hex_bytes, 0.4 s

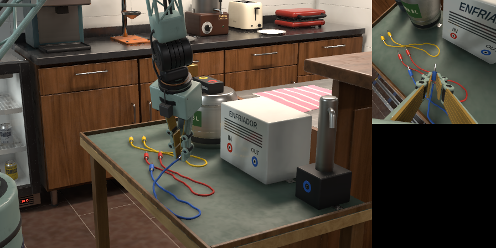R -18 561 1531, 6 93 36, 83 15 -54, 14. Camera 651, 0 30 95, 100 1 0

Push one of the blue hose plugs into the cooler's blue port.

905C9C8437A685AC8FFFF
